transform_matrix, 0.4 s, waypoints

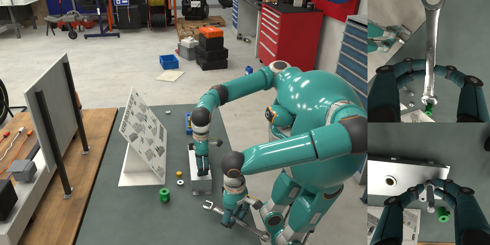R 499 83 80, 2 2 -100, 1 100 2, 19, tips 0 -18 146, 12 18 146, -12 18 146. L 461 375 102, -11 -9 -99, 79 59 -14, 12, tips 0 17 130, 12 -13 131, -12 -12 131. Base. Camera 732 1007 830, -16 -86 -49, -98 20 -4
right matrix: -1.000 0.011 0.018 0.499 0.011 1.000 0.016 0.083 -0.018 0.016 -1.000 0.080; gripper: 0.019; thumb: 0.000 -0.018 0.146; index: 0.012 0.018 0.146; middle: -0.012 0.018 0.146
left matrix: -0.602 0.791 -0.110 0.461 0.799 0.594 -0.093 0.375 -0.009 -0.144 -0.990 0.102; gripper: 0.012; thumb: 0.000 0.017 0.130; index: 0.012 -0.013 0.131; middle: -0.012 -0.012 0.131
base: 0.000 0.000 0.000

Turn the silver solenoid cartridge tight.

right matrix: -0.631 -0.776 0.007 0.500 -0.776 0.631 0.027 0.084 -0.026 0.012 -1.000 0.080; gripper: 0.022; thumb: 0.000 -0.020 0.146; index: 0.012 0.019 0.146; middle: -0.012 0.019 0.146
left matrix: -0.602 0.790 -0.115 0.461 0.798 0.596 -0.087 0.375 0.000 -0.145 -0.989 0.103; gripper: 0.000; thumb: 0.000 0.004 0.122; index: 0.012 0.002 0.121; middle: -0.012 0.000 0.123
